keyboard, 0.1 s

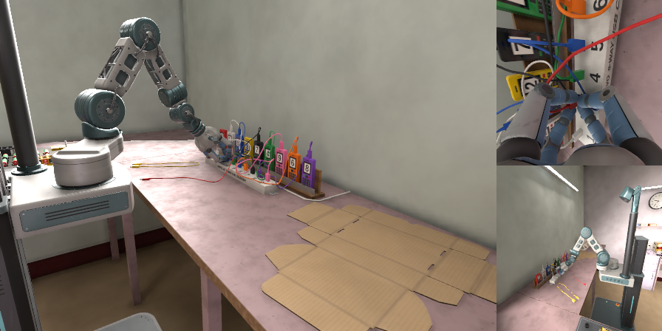R -93 362 1284, 56 73 38, -83 48 30, 6, tips 0 -17 153, 7 0 151, 0 9 152, -21 0 157. Base. Camera 416, 0 30 95, 100 -1 0

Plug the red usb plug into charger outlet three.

> r1 s1 x6
